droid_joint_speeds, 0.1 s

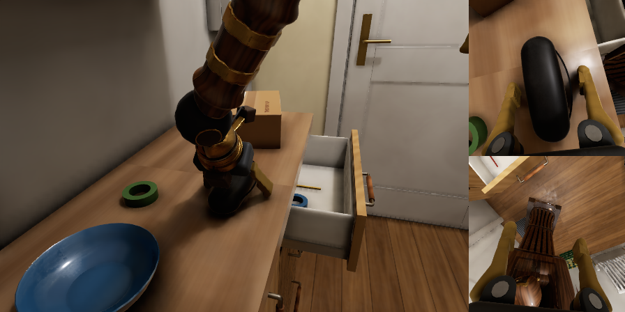R joints 131 11 74 102 128 78 -100, 365 12 409, 0 0 -100, 0 -100 0, 100. L joints 134 47 -16 86 32 -38 -117, 479 488 194, 41 -40 -82, -70 -72 0, 100. Torso joints 427. Camera 60 688 486, 81 -38 -45, -45 -89 -4

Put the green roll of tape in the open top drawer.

[0.00, 0.00, 0.00, 0.01, 0.00, 0.00, 0.01, 0.00, 0.23, -0.03, -0.19, 0.06, -0.06, -0.10, 0.05, 0.00, 0.000]
